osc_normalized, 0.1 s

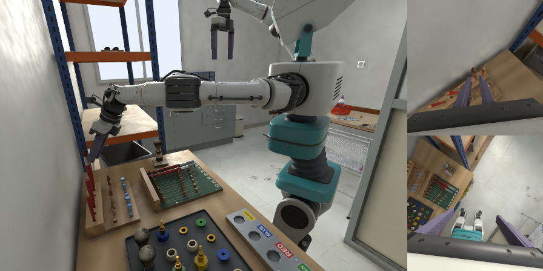R 440 -27 1338, 0 0 -100, 0 -100 0, 128. L 599 592 993, 40 31 -86, 62 -79 0, 23. Base. Camera -148 869 1316, 59 -73 -34, -78 -62 -2

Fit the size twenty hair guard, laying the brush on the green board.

[0.000, 0.000, 0.000, 0.000, 0.000, 0.000, -1.00, -0.111, -0.036, -0.037, 0.028, -0.019, -0.001, 0.65, 0.000, 0.000, 0.000]
